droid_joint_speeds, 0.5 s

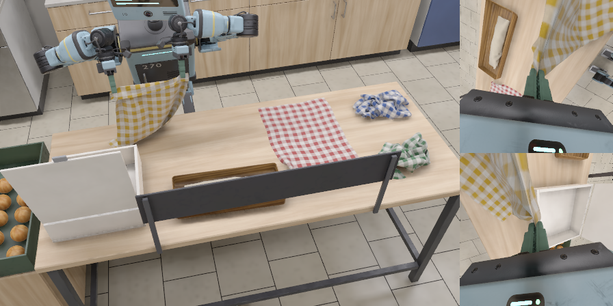R joints 143 44 -74 109 93 -103 -35, 503 -204 327, 43 2 -90, 89 17 43, 2. L joints 151 29 -82 110 99 -95 1, 462 79 325, 43 -6 -90, -90 -16 -41, 2. Torso joints 364. Base. Camera 1986 21 1386, -69 11 -71, 19 98 -3

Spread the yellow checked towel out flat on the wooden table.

[0.28, -0.24, 0.08, -0.28, 0.02, -0.13, 0.10, 1.00, 0.22, 0.05, 0.09, -0.30, 0.00, -0.20, -0.44, 1.00, 0.001, 0.000, 0.000, 0.000]
